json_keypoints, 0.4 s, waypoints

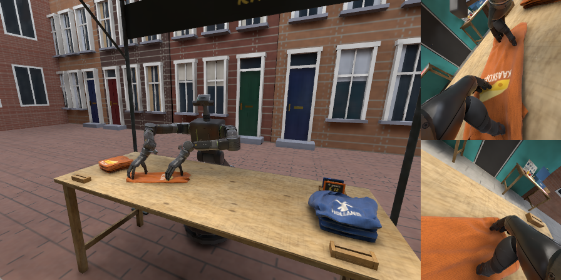R 672 -212 17, 1 0 -100, 95 -30 1, 89, tips 15 -6 124, 20 93 127, 4 103 125, -12 104 122, -28 101 104. L 572 11 19, 2 0 -100, -87 48 -2, 92, tips 15 5 124, 21 -98 126, 4 -106 126, -12 -104 121, -28 -103 103. Base. Camera 1568 746 545, -88 -41 -22, -42 91 0
{"right": {"points": [670.7, -211.7, 137.4, 620.1, -195.2, 16.9, 723.6, -228.0, 17.8], "thumb": [15.3, -5.6, 123.5], "index": [19.9, 93.0, 127.3], "middle": [3.9, 102.9, 125.2], "ring": [-12.0, 104.1, 121.6], "little": [-27.8, 101.3, 104.0]}, "left": {"points": [569.8, 11.8, 138.5, 522.6, 38.6, 17.7, 620.7, -15.7, 19.4], "thumb": [15.1, 5.4, 123.7], "index": [21.0, -97.6, 126.3], "middle": [3.6, -105.9, 125.5], "ring": [-12.1, -103.6, 121.5], "little": [-27.8, -102.6, 103.1]}, "base": [0.0, 0.0, 0.000]}

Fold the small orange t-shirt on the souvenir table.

{"right": {"points": [689.2, -204.7, 134.0, 635.0, -196.1, 14.0, 743.2, -211.6, 13.9], "thumb": [14.9, -5.0, 123.9], "index": [20.9, 94.0, 127.2], "middle": [4.2, 104.2, 125.2], "ring": [-12.1, 104.1, 121.6], "little": [-28.1, 102.1, 102.9]}, "left": {"points": [552.3, -0.2, 134.5, 501.0, 18.5, 14.4, 604.3, -18.8, 14.7], "thumb": [16.3, 4.9, 123.9], "index": [21.6, -94.9, 126.8], "middle": [3.9, -102.5, 125.5]}, "base": [-0.3, -0.3, 0.000]}
